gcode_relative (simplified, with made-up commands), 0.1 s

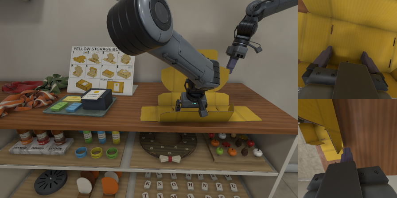R 368 -154 170, -10 27 -96, 99 -2 -11, 0. L 194 66 20, 47 2 -88, 4 -100 0, 94. Base. Camera -456 219 383, 91 4 -41, 4 -100 -1

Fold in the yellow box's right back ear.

T1 G91 G1 X1.0 Y-10.7 Z-17.6 A1.8 B-2.2 C0.7 S0.3
